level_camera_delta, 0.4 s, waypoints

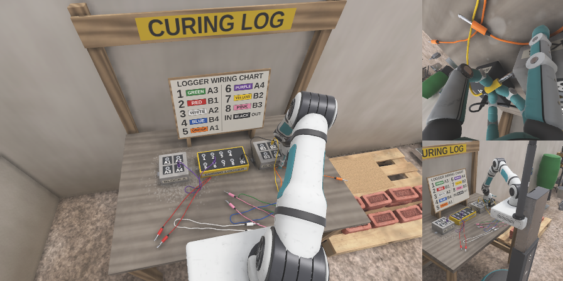R 457 895 654, 50 86 13, -26 0 97, 12, tips 0 -14 132, 100 -33 140, 8 11 132, -8 12 132, -99 -32 141. Base. Camera 976, 0 76 64, 100 0 0

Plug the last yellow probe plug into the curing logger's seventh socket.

R484486493494500524488t500507496i500500500m496496496r502494496l499500499 B500500500
